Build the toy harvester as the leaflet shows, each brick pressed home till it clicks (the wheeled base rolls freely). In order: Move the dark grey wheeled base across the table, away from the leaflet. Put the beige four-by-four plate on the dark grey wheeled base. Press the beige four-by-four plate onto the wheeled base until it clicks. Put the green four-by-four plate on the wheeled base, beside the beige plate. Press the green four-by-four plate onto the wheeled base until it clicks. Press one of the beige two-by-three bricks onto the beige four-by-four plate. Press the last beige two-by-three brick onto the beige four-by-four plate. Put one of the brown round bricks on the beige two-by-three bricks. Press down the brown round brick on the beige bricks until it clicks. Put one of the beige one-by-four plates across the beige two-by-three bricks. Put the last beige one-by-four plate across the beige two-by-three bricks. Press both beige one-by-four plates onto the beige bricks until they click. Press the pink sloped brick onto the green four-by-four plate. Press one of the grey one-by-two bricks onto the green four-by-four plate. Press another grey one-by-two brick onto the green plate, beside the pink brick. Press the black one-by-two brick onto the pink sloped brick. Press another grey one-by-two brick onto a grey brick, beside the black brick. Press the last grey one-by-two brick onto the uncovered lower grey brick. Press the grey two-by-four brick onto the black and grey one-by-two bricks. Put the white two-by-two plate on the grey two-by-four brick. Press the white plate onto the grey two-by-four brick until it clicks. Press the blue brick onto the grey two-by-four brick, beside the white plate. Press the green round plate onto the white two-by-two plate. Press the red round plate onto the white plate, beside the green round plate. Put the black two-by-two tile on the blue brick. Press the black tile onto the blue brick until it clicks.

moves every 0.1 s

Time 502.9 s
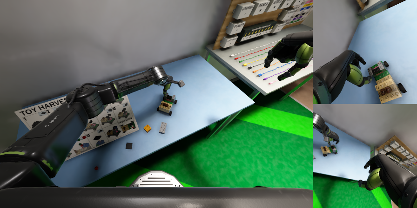C554 R587561325500600500483500598027t515517624i515576625m506543574r490541566l479539560e630552249 L514638374500600500460500408028t515483624i515424626m506457571r490459561l478461556e441581308 E500554

Ll500499503
Lm500500501l501500502
Lm500500501r500500501l501500501
Lt500503501i501495501m500500505
Lt500512501i501486501m499496521
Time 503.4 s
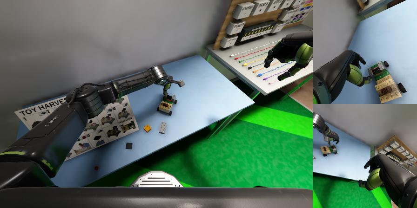C554 R587561325500600500483500598027t515517624i515576625m506543574r490541566l479539560e630552249 L514638374500600500460499408031t515485625i515421626m506457577r490460566l479460559e441581308 E500554

Lt500522501i505476500m498475543
Lt500525498i506477498m499451544l500501500
Li506484497m501442529
Li505494498m502463508
Lt501504499m501480501
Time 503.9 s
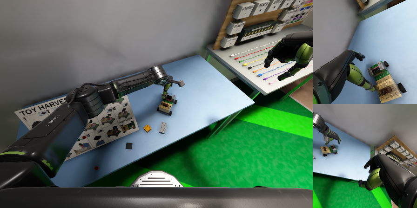C554 R587561325500600500483500598027t515517624i515576625m506543574r490541566l479539560e630552249 L514638374500600500460499408096t515511623i522397625m506400626r490460566l478461559e441581308 E500554

hold
Lt500501500m500496500
L498498498500501500500t500495502i500503500m500507500
L498492494500505499500t500488502i500509500m500512500
L497486488500510499500t500488501m500512500
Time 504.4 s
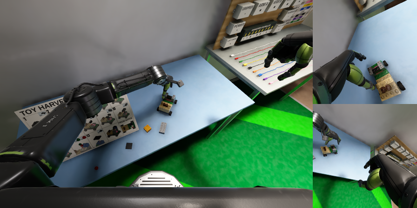C554 R587561325500600500483500598027t515517624i515576625m506543574r490541566l479539560e630552249 L513636373500600500455500411085t515504625i523406627m506403626r490460566l478461559e439580308 E500554

L496489474500519500500t500488500m500512500
L494497462500526500500t499491500i500506499m500512500e469499496
L493503458500530500500t500489500i500509500m500510500e470500495
L493505461500532500500t500495500i500509500m500505500e475500495
L494507463499533499500t500497500i500503500m500503500e481501495
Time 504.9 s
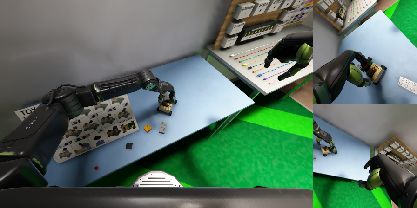C554 R587560325500600500483500598027t515517624i515576625m506543574r490541566l479539560e631552250 L511636354499600501417500444059t515491625i524417626m506417625r490460566l478461559e424580306 E500554

L495507464499532499500t500501500i500499500m500501500
L495508465500532500500t500496500i500501500m500504500r500500499
L494509464500532500500t500498500m500501500r500500501
L494510463499532499500t500496500m500503500r500500499
L493514462499532500500t500500499m500499500r500500501
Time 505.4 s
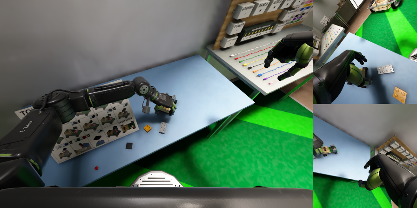C554 R587561325500600500483500598027t515517624i515576625m506543574r490541566l479539560e631552249 L508641335500600501400500501055t515488625i523418626m506420626r490460566l478461559e418582303 E500554

L494519465499528500500
L496523471500521500500t500501500
L498522483500512500500
L498518494
L499510499
